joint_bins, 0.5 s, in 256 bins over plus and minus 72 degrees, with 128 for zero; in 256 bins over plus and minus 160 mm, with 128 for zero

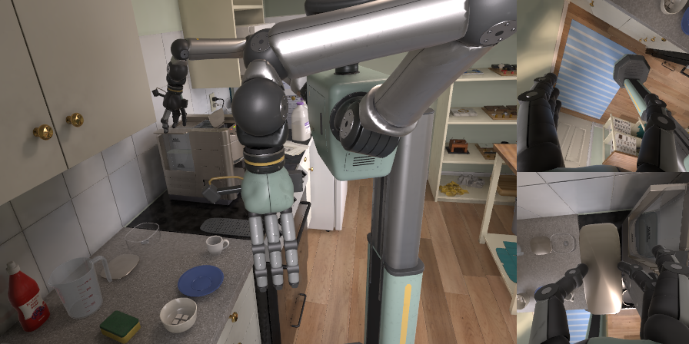R joints 130 50 -124 82 -79 10 -131, 638 -458 410, 30 -11 -95, -36 -93 0, 44, tips 0 -32 145, 23 78 145, 0 30 147, -23 78 145. L joints 19 134 -13 123 -73 40 -154, 324 464 442, 0 0 -100, 0 -100 0, 126, tips 0 76 145, 23 -74 147, 0 -74 147, -23 -74 147. Torso joints 932. Base. Camera 352 936 790, -3 -91 -41, -99 7 -9

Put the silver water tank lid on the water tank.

129 129 116 94 131 137 96 59 128 128 128 128 128 128 128 128 128 128 128 128 128 128 128 128 128 128 128 255 128 128 128 128 128 128 128 128 128 128 128 128 128 128 128 128
